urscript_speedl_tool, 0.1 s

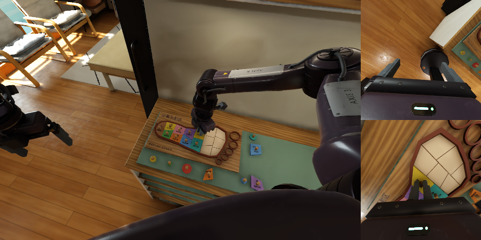R 92 637 389, 0 100 0, 47 0 -88, 11. L -384 424 208, 0 100 0, 96 0 29, 110. Base. Camera 679, 0 81 58, 100 0 0

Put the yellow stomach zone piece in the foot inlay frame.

speedl(in_tool([0.000, 0.000, 0.000, 0.00, 0.00, 0.00]), a=5) # right
rq_move(196) # right
speedl(in_tool([0.000, 0.000, 0.000, 0.00, 0.00, 0.00]), a=5) # left
rq_move(0) # left
set_base([0.000, 0.000, 0.00])
